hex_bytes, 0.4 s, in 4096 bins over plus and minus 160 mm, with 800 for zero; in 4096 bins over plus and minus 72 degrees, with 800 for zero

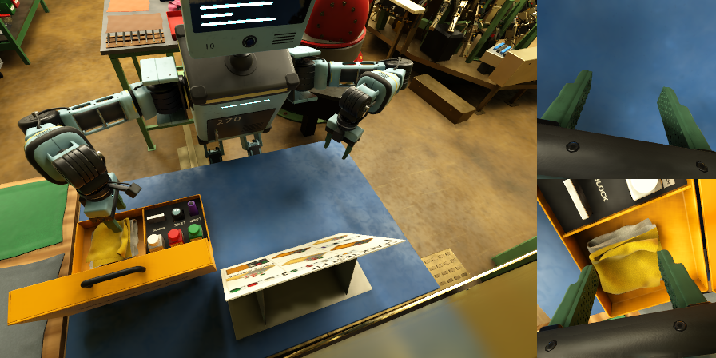R -364 647 346, 0 100 -2, 19 -2 -98, 60. L 283 672 653, 0 100 1, 75 1 -66, 67. Base. Camera 812, 5 80 60, 100 -6 0

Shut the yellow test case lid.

85581A7FB7FE80571A74480080080080080080064C800800800
